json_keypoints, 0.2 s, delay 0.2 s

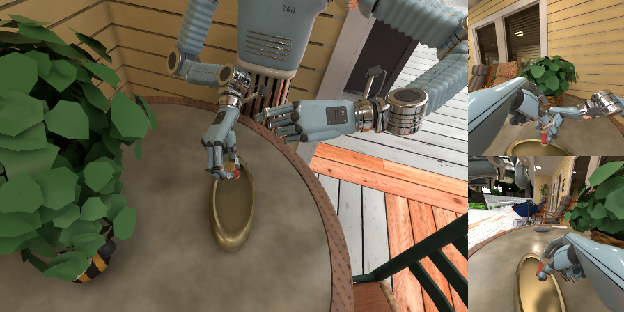R 508 20 833, 17 53 -83, 96 -29 1, 21, tips 16 72 126, 26 109 127, 6 109 127, -9 65 57, -22 62 50. L 463 100 992, -40 -53 -75, -59 77 -23, 39, tips 17 -45 128, 16 -133 128, 7 -69 81, -10 -63 71, -21 -61 63. Camera 925 118 1372, -64 -15 -75, -30 95 7
{"right": {"points": [487.8, -44.0, 932.6, 488.7, 26.1, 833.1, 527.9, 14.2, 833.5], "thumb": [16.3, 71.6, 126.5], "index": [26.1, 109.2, 127.3], "middle": [6.4, 108.8, 127.1], "ring": [-9.4, 65.0, 57.3], "little": [-22.1, 62.2, 50.4]}, "left": {"points": [511.3, 163.9, 1081.1, 445.4, 123.2, 984.7, 480.3, 77.3, 998.5], "thumb": [16.8, -45.3, 128.0], "index": [16.5, -133.1, 127.6], "middle": [7.0, -69.2, 81.3], "ring": [-9.8, -63.2, 71.4], "little": [-20.7, -60.6, 62.5]}}

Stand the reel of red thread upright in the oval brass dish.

{"right": {"points": [487.1, -6.7, 920.1, 509.7, 34.2, 808.8, 534.4, 26.9, 814.3], "thumb": [17.1, 79.1, 125.0], "index": [24.7, 102.2, 126.2], "middle": [6.3, 102.0, 125.2], "ring": [-9.6, 65.3, 57.3], "little": [-21.4, 61.9, 50.8]}, "left": {"points": [511.4, 163.7, 1081.3, 445.4, 123.1, 984.9, 480.4, 77.0, 998.8], "thumb": [16.7, -44.7, 127.9], "index": [16.8, -133.4, 127.4], "middle": [7.0, -69.2, 80.7], "ring": [-10.1, -63.5, 71.5], "little": [-20.0, -60.6, 61.8]}}
